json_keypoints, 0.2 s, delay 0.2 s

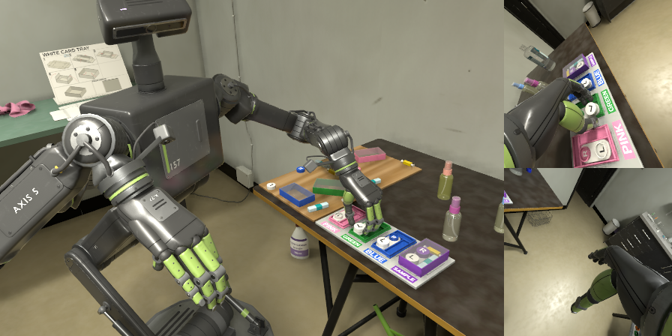R 380 -328 249, 0 0 -100, 100 0 0, 96, tips 15 -12 123, 21 106 124, 4 106 125, -13 107 122, -28 104 102. L 459 191 33, 0 0 -100, -95 32 0, 32, tips 15 -23 124, 24 -71 125, 6 -70 126, -9 -40 61, -22 -40 56. Base. Camera 709 -628 620, -51 74 -44, 84 53 -8
{"right": {"points": [380.3, -328.0, 368.8, 322.1, -327.8, 248.9, 438.1, -327.9, 248.7], "thumb": [14.9, -12.0, 123.1], "index": [21.1, 105.6, 124.2], "middle": [3.9, 106.3, 125.3], "ring": [-12.6, 106.7, 121.6], "little": [-28.2, 104.3, 102.2]}, "left": {"points": [459.8, 191.1, 153.2, 434.6, 199.5, 33.3, 484.3, 183.0, 33.1], "thumb": [15.0, -23.1, 124.4], "index": [24.1, -70.7, 125.5], "middle": [6.3, -70.3, 125.6], "ring": [-9.4, -40.1, 61.4], "little": [-21.9, -40.2, 56.1]}, "base": [0.0, 0.0, 0.000]}

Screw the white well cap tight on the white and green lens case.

{"right": {"points": [380.7, -328.6, 368.4, 322.5, -328.5, 248.5, 438.5, -328.5, 248.3]}, "left": {"points": [460.1, 190.6, 152.8, 439.5, 187.5, 32.8, 481.0, 194.9, 32.8], "thumb": [15.0, -28.2, 124.5], "index": [24.1, -64.7, 125.5], "middle": [6.3, -65.6, 125.4], "ring": [-9.6, -40.1, 65.7], "little": [-20.9, -39.2, 59.9]}, "base": [-0.1, 0.0, 0.000]}
